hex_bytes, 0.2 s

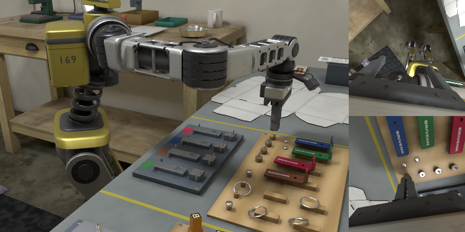R 269 414 920, 0 100 0, -46 0 -89, 4. L -139 155 1388, 0 100 0, 26 0 -96, 110. Base. Camera 457, 0 39 92, 100 0 0

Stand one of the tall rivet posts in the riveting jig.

6DC88874A800800800FF3800800800800800800000800800800
